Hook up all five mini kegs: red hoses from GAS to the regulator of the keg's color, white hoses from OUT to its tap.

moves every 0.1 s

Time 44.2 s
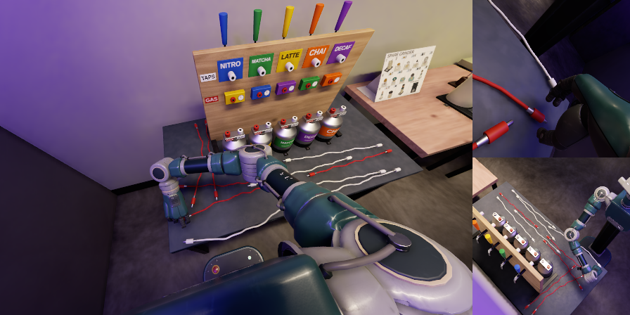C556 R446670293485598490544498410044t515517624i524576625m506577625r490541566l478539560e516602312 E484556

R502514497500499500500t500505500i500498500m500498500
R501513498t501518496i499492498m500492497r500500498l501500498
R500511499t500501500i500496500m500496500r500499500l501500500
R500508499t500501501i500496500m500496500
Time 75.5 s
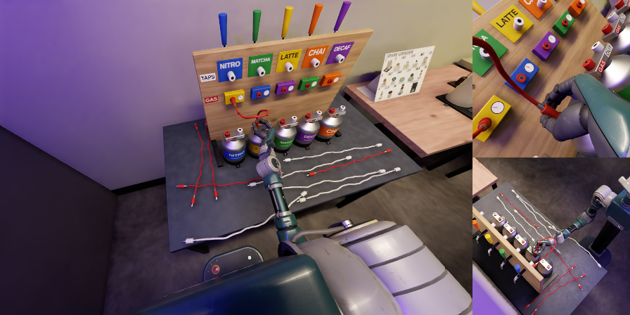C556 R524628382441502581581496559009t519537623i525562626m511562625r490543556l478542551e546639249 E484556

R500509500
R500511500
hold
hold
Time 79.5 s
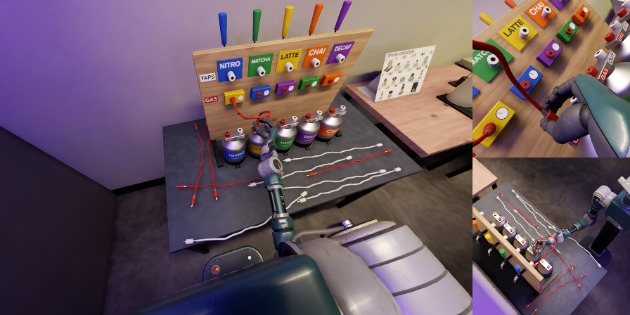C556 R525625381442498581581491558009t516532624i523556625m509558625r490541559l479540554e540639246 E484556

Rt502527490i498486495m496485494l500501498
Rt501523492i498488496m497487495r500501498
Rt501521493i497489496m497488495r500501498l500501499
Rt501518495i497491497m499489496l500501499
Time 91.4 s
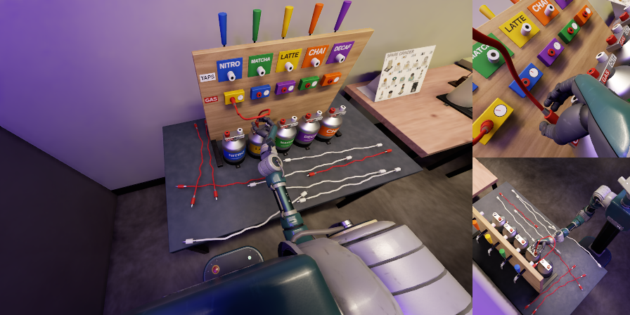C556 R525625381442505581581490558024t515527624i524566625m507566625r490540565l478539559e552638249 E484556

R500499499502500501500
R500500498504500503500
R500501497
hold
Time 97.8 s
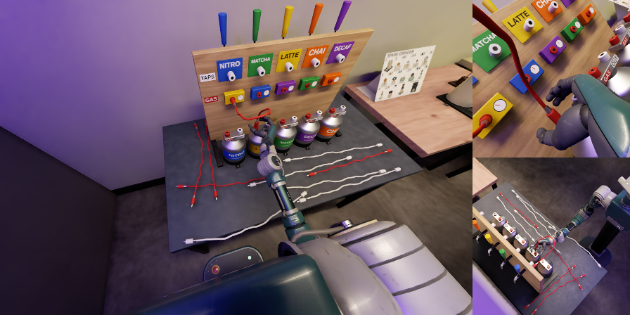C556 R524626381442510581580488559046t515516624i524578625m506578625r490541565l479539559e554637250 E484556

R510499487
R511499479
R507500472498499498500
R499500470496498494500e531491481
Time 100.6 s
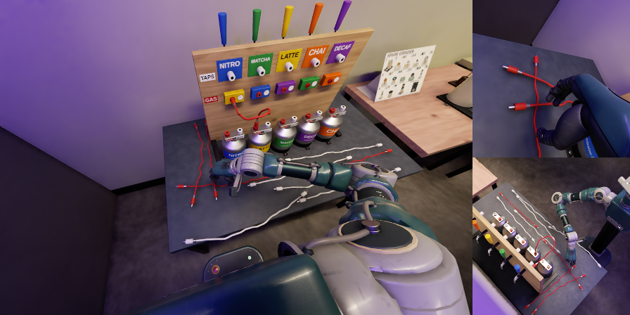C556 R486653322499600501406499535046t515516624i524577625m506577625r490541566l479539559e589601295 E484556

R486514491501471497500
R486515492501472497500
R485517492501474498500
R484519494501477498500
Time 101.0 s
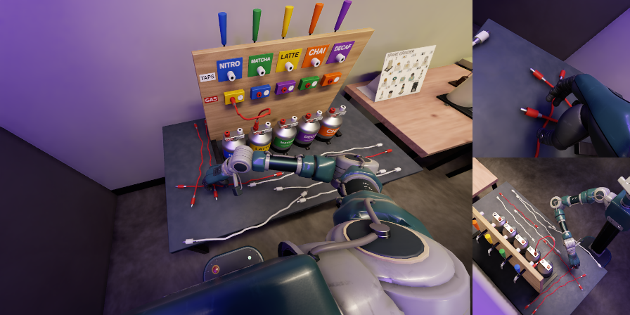C556 R480661319502600502400502495046t515516624i524577625m506577625r490541566l479539559e582600302 E484556

R485520496501482499500
R489519497501488499500
R494517498501494500500
R498511499500497500500
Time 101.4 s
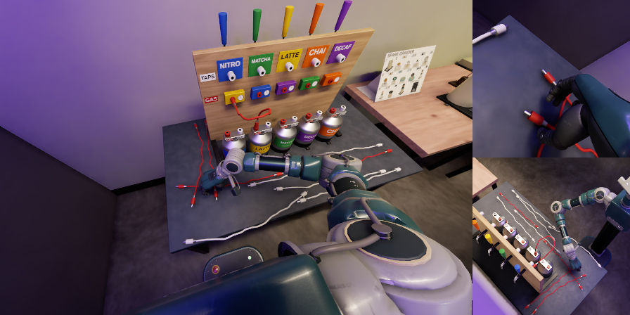C556 R476669319503600503402503480046t515516624i524577625m506577625r490541566l479539559e575603305 E484556

R500505499
hold
hold
R499508499501501500500t500503500i500497500m500497500
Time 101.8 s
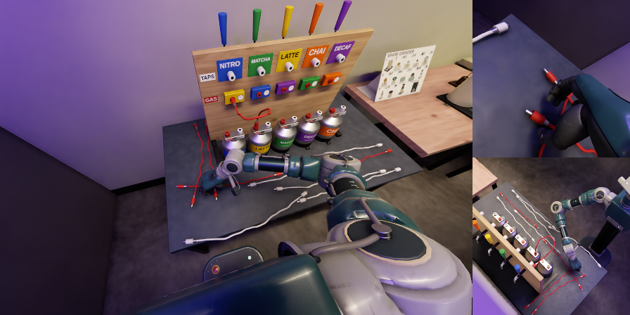C556 R476670319503600503402503479046t515516624i524577625m506577625r490541566l479539559e574604305 E484556

R499516499t500509500i500492500m500491500e498503498
R500517499500501501500t500512500i500489500m500489500
R500512500t500509499i500496500m500496499r500500499
R500507499t500499500m500499500r500499500
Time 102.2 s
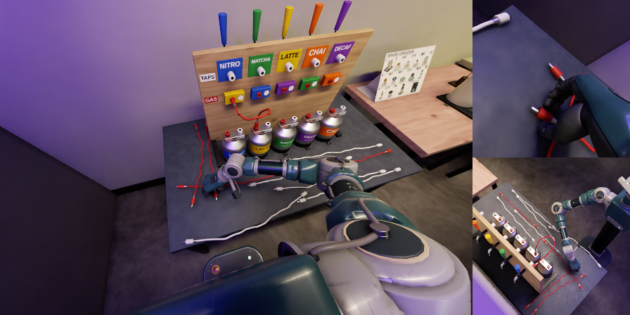C556 R476676319502600503402502480026t515527624i524568625m506568625r490541565l479539559e573606303 E484556

R499502499t500502500i500497500m500498500
R499502499t501511498i499493499m500493499r500500499l500500499
R500503499t500500501i500499500m500499500r500500501l500500501
R500502499t500503500i500499500m500498500r500500501l501500500
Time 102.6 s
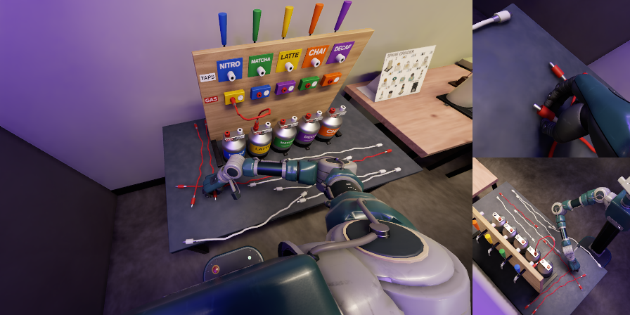C556 R476678319502600503402502480020t516530624i523565625m506565624r490540566l478539559e573606303 E484556

Rt500506498i500497499m500497499r500500498l501500498
Ri500495499
Rt499497501i500501501m500501501r500500501l500500501
Rt499494501r500500502l500500502
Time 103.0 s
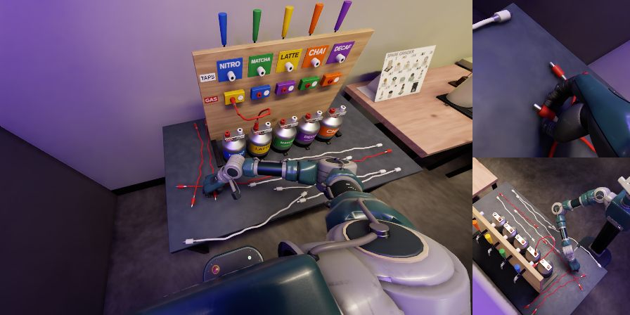C556 R476678319502600503402502480017t515532624i523565625m506564625r490540565l479539559e573606303 E484556

Rt499493502i500502501m500503501
Rt500497500m500501500
hold
R499501499t500501500
R499502499
hold
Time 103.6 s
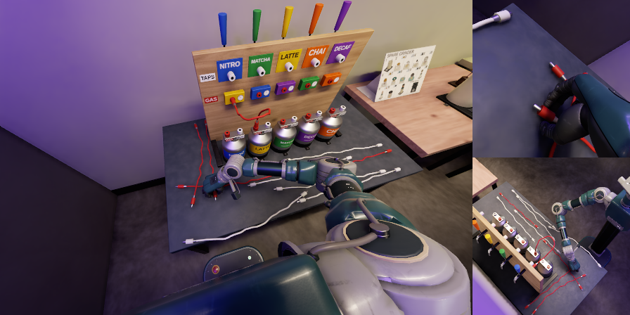C556 R475678319502600503402502480022t515528624i523565625m506566625r490540566l479539560e573606303 E484556

Ri500501500
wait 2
Rt500506500i500496500m500495500
hold
Rt500506500i500496500m500495500
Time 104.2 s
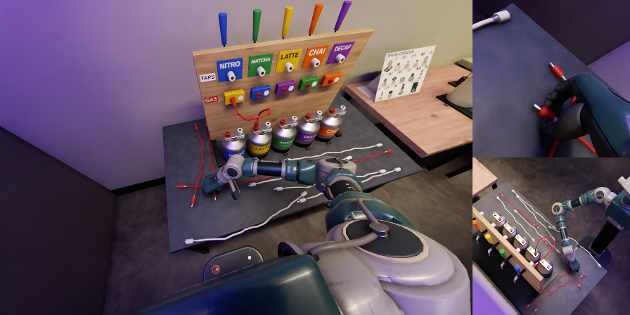C556 R475678319501600503402502480016t515532625i524563626m506562625r490540566l479539560e573606303 E484556

Rt500501500i500495500m500499500
Rt501508498i500496499m500497499
Rt502523491i498490496m499490495r500501498l500500498
Rt504535484i497484494m499484492r500500497
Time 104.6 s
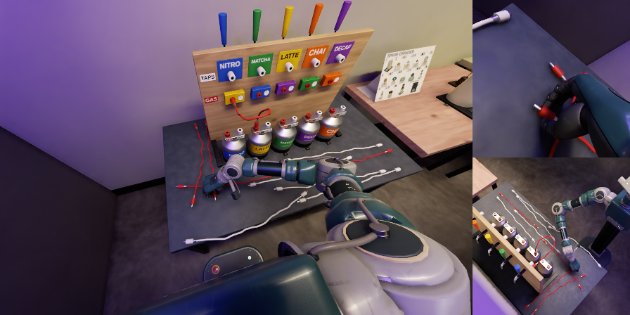C556 R475678319501600503402502480012t515534624i524562625m506561625r490540565l479539559e573606303 E484556

Ri497484493m499484492l501500497
Rt504533484i498483493m499483492r500500497
Rr500500497l501501497
Rr500500497
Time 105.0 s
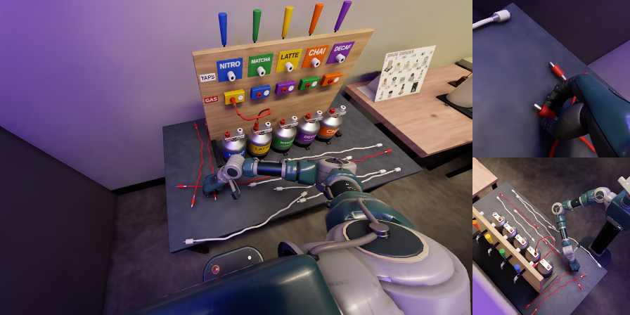C556 R476678319501600503402502480011t515535624i524561625m506561625r490540561l479540555e573606303 E484556

Rt504532485i497484494r500500497l500500498
Rt504531485m499484492r500500497l500500498
Rt504530486i497485494l500500498
Rt504529487i497485495m499485493r500501498l500501498
hold
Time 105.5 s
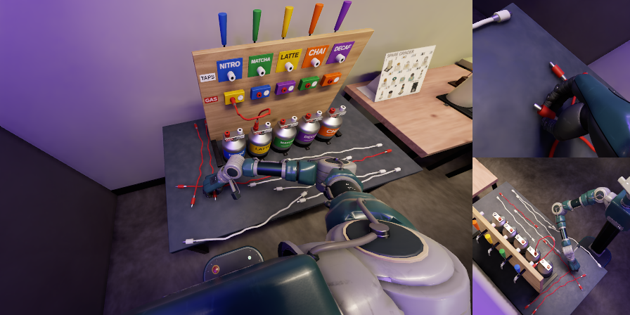C556 R476678319501600503402502480012t515535624i524561625m507561625r491540558l479540553e573606303 E484556

Rr499501499l500501499
R500499498t503528488i498486495r499501499l500501499
R500495496
R499489491
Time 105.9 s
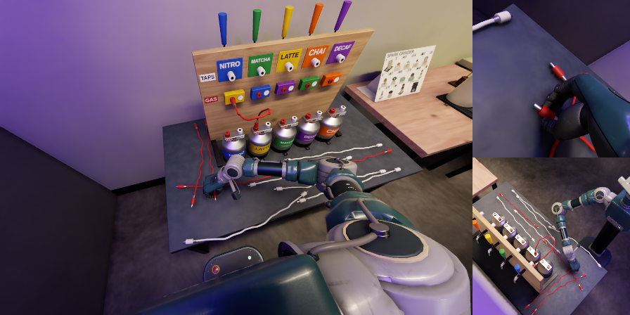C556 R476677318502600503402502480012t515535624i524562625m506561625r490541557l478541551e573606303 E484556

R499484487t503527489m499486494r500501499
R500482481500498500500
R501480475500496500500t503526489r500502499
R503478469500493499500i497487495
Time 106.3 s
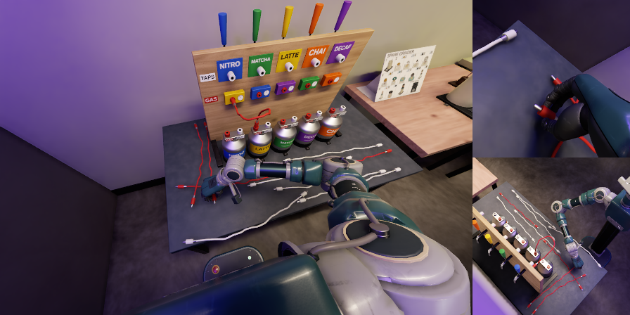C556 R476669311502600504403502478012t514534624i524561625m506561625r490542556l478542551e576604302 E484556

R507476463500489499500
R512477466500487500500
R518481472500487500500
R524486480500488500500
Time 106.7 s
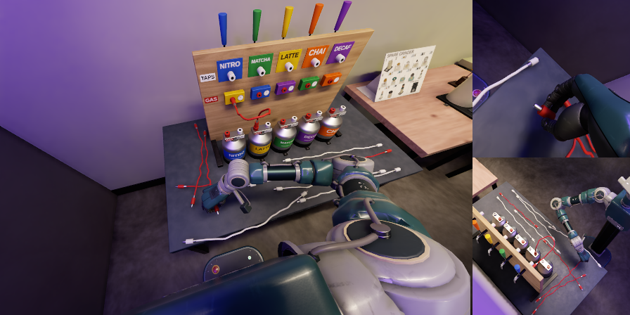C556 R481660297501600504408503461012t514534624i523561625m506561625r490543556l478542551e582600302 E484556

R529491487499489500500
R535495495499488499500t504527488m499486493
R541499504500486499500
R544503513500484500500
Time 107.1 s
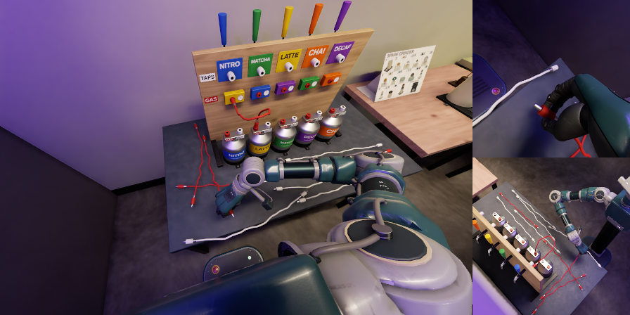C556 R497657295501600504417503444012t515534624i523561625m506561625r490543556l478542551e593592299 E484556

R545506520500483500500
R545508524500483500500t504529488i499485495m499485493
R544511526500482499500
R541513526500483499500
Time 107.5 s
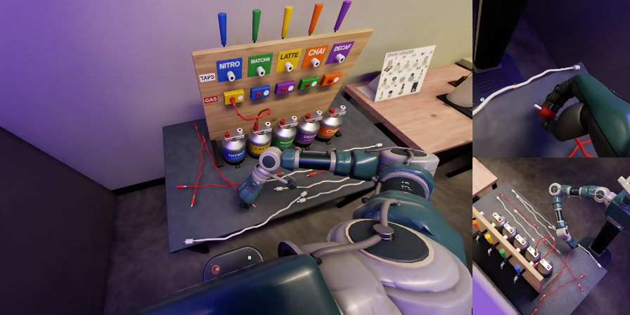C556 R516661305500600504434503425012t515534624i524561625m505561625r490543556l478542551e600584296 E484556

R538515523501485500500
R533518517501489500500
R528521510500493499500t504528488i497487495m500487493e501500499
R521522505500496499500t504527489i497488495m500487494e500501500
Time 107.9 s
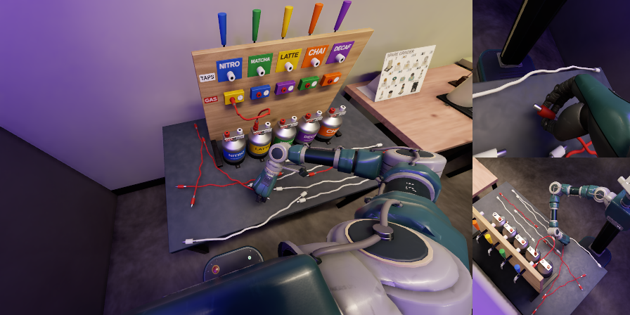C556 R531669313499600504448502415012t515534624i524561625m505561625r490543556l478542551e601583294 E484556

R513520501
R507516498
R504513498
R501508498t504528488i498486495
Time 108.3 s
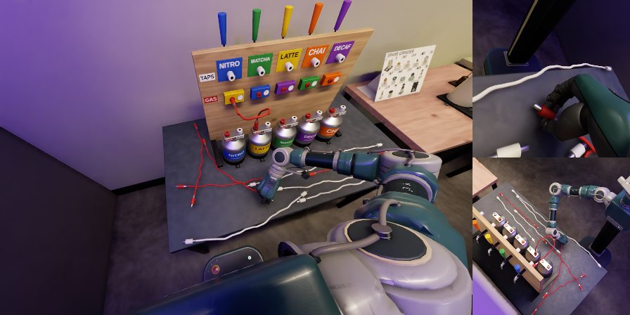C556 R536676313499600504449503414012t515534624i523561625m506561625r490543556l478542551e600585294 E484556

hold
R499500499
Rt504529487m499486493
hold
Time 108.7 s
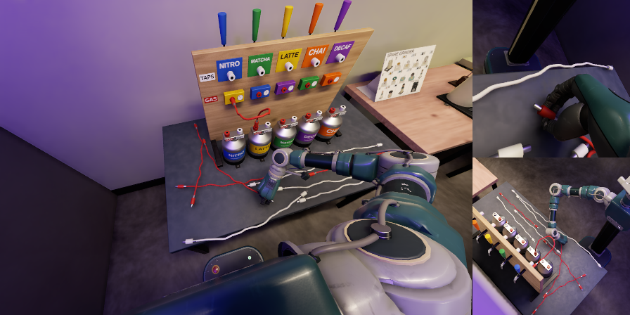C556 R536677313499600504449503414012t515534624i523561625m505561625r490543556l478542551e600586294 E484556

Rt502515495i499493498m500493497
Rt500499500i500499500m501500500
Rt500499500i500501500m501501500
Rt500499500i500502500m500501500
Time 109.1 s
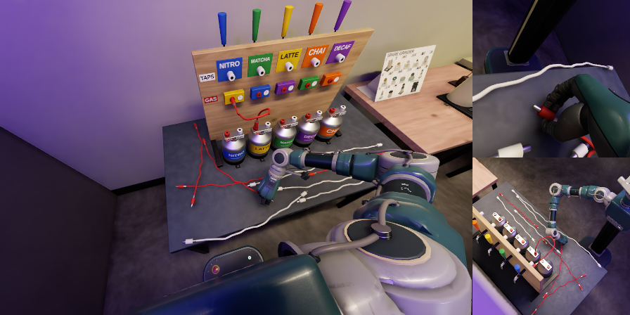C556 R536677313499600504449503414016t515531625i523562625m506562625r490543556l478542551e600586294 E484556

Rt500499500i500502500m500502500
Rt500498500i500503500m500503500
Rt500490500i500508500m500509500r500498504l500499501
Rt501486500i500513500m500513500r500499503l501498505
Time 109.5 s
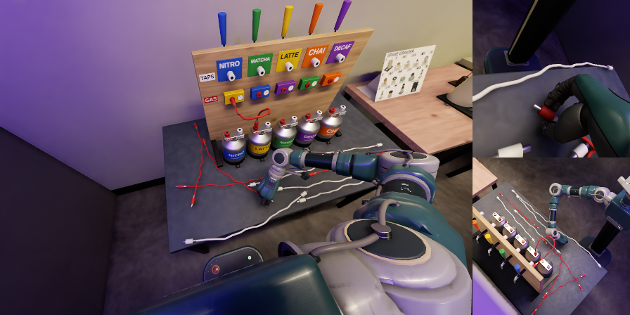C556 R536677313499600504449503414027t514526625i523568625m506568625r490542558l478541552e600586294 E484556

Rt501488500i500512500m500511500r500498507l500499504
Ri500509500r500500504l500499503
Rt500497500i500506500r500500504l500500502
Ri500504500r500500502
Rr500500502l500500502
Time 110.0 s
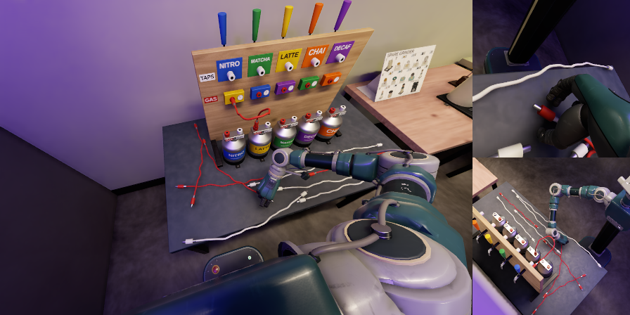C556 R536677313499600504449503414047t515516625i523580625m506577625r490541564l478540557e600586294 E484556

hold
Ri501501500r500499501l500500502
Rr500499501
Ri501500500l501500501
Ri500499500r500499501
hold
Ri500498500r500500501l500499501
hold
Ri499498500
hold
R500495499
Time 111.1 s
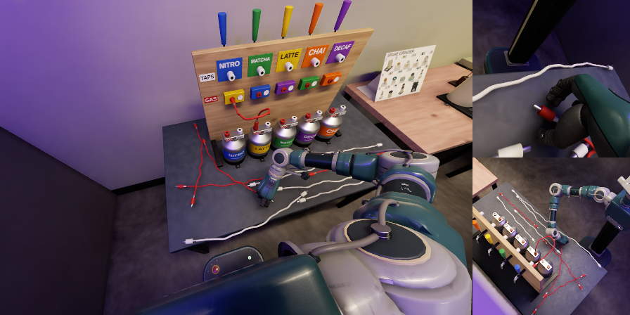C556 R536677313499600504449503414047t515516625i524579625m506577625r490540566l478539560e600586294 E484556

R499487499i500499500
R498483499502501499500i500499500
R498485498504504498500
R497489497507508496500i500499500
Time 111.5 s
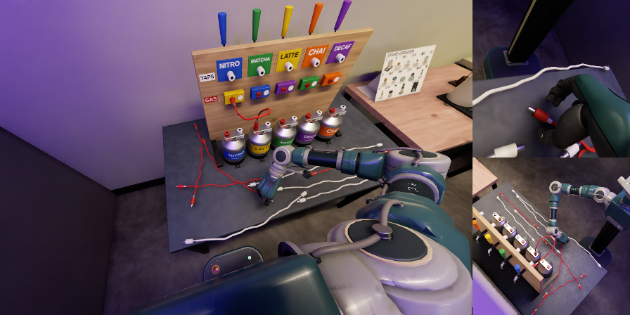C556 R536671313501600507447506415046t515516625i523578625m506577625r490540566l478539560e603582293 E484556

R495494496510512493500
R494498495512516491500
R494499495514519490500
R494498496515521490500
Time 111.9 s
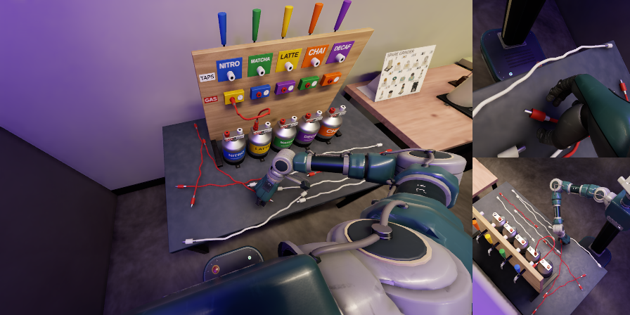C556 R534670312517596522432528432046t515516625i523577625m506577625r490540566l478539560e605580291 E484556

R494497497515522491500
R495497497515523492500
R495497498515524492500
R496497498514524492500
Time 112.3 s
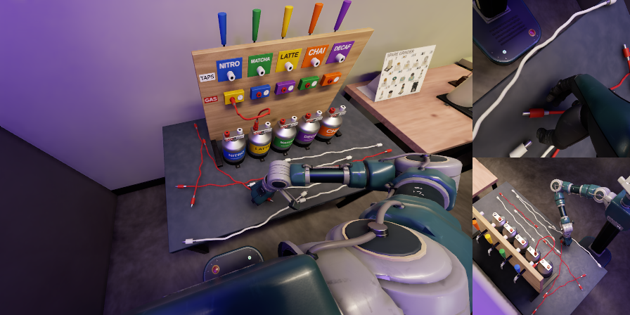C556 R533669312536588532420547462046t515516625i523577625m506577625r490540566l478539560e605583290 E484556

R496497499514525493500
R496497500514526495500
R497497500513527496500
R497497500512527497500
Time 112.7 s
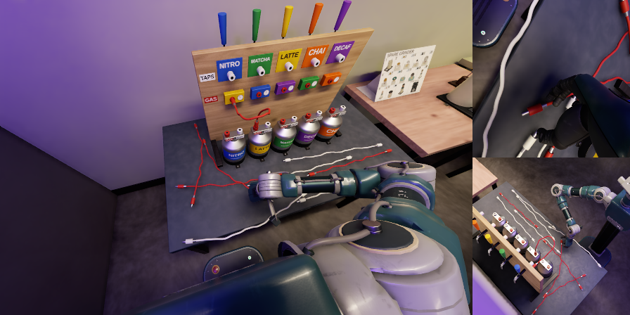C556 R533667312559575530420559510046t515516625i523577625m506577625r490540566l478539560e600591290 E484556

R497497500512527498500e488517501
R498496501512527499500
R499496501512528501500
R499496501512528502500
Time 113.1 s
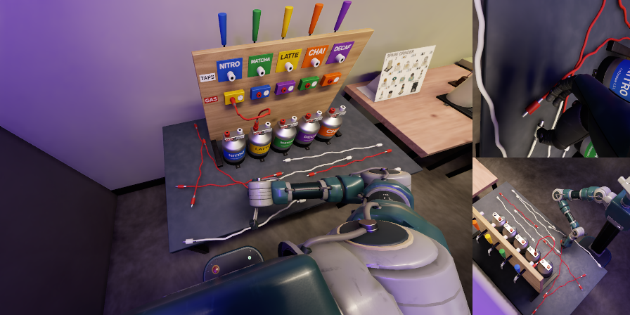C556 R533665312569571516433554551046t515516625i523577625m506577625r490540566l478539560e595599289 E484556

R500496500511527503500
R501496501511526505500
R503498501511526506500
R503499501511527507500e498507494
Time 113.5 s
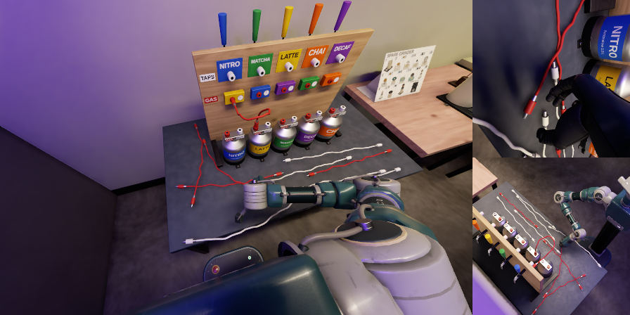C556 R533664312567574500458538582046t515516625i523577625m506577625r490540566l478539560e593605287 E484556

R503500501511527508500
R503501501511526509500
R503502500511525510500
R503502500511525510500
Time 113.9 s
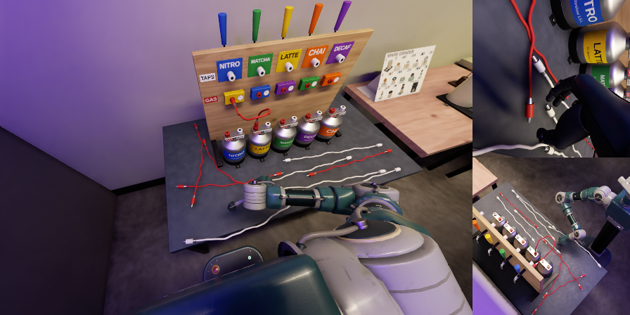C556 R534665313553584489490520598046t515516625i523577625m506577625r490540566l478539560e592608283 E484556

R503502500512525511500
R503502499512524512500
R502502499512524512500e505503488
R502502499511523512500
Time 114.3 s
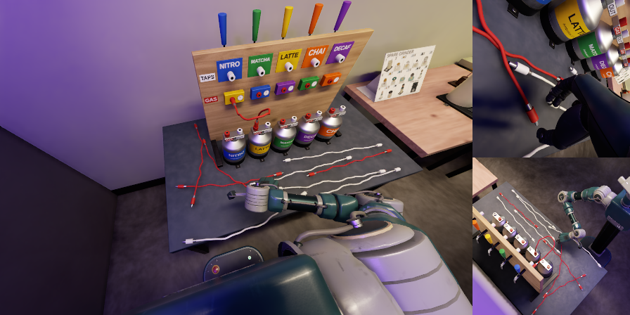C556 R535667313533594488525503597046t515516625i523577625m506577625r490540566l478539560e593610277 E484556

R502503499510520511500
R501504498509517510500
R501505498507513507500
R500504499504508504500
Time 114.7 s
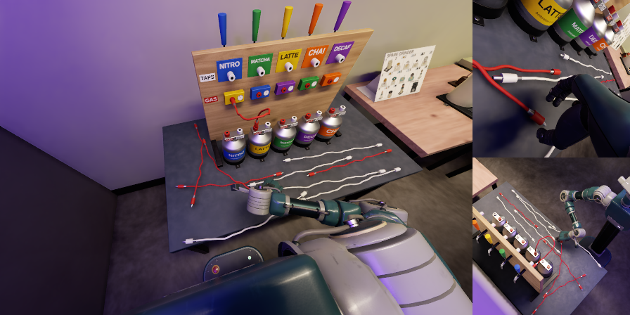C556 R535669313516598495550496587046t515516625i523577625m506577625r490540566l478539560e594612272 E484556

R499501500502503502500
R499500499
hold
hold
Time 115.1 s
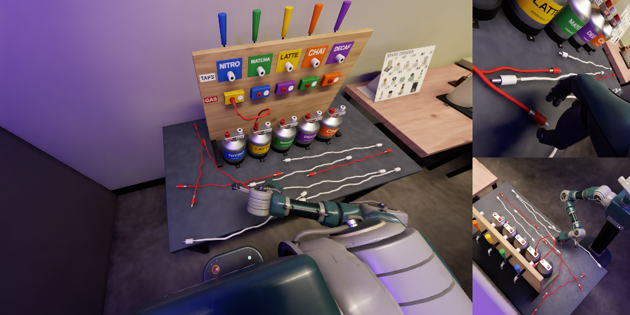C556 R535669313514599496552496585046t515516625i523577625m506577625r490540566l478539560e594613271 E484556

R501506500t500506500i500495500m500494500
R501512501t500511500i500489500m500489500
R501514500t500502500i500497500m500498500
R500512500t501512497i500495499m500495498r500500498l501501499
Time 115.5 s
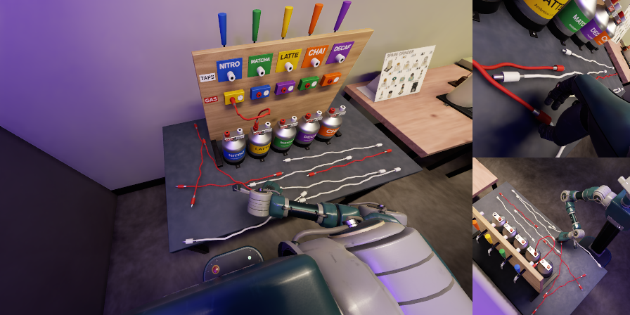C556 R536674314515599496552496585033t515523625i523571625m506570625r490540566l478539560e594613270 E484556

R500509500t500502500i500498500m500497500r500500499l501500500
R500507499t500503500i500496500
R500506499t499500501i500497500m500497501r500500501
R499505499t501512497i499494499m500494498r500500499l500500499
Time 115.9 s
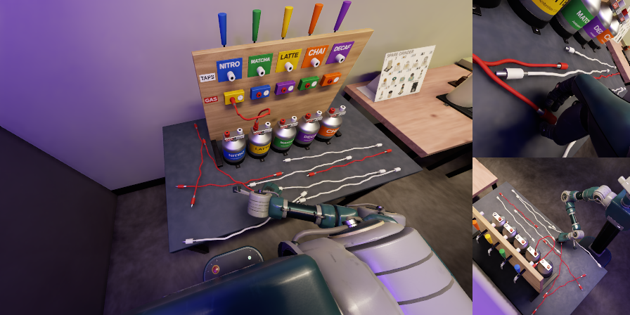C556 R536677314515599496552496585024t515527624i523567625m506566625r490540566l479539560e593614269 E484556

R499503499t500501500i500499500m500499500r500500501l500501500
Rt501508498i500497499m500496498r500500499l500500499
Rt500496502i501501501m500502501r500500501l500500501
Rt500495502
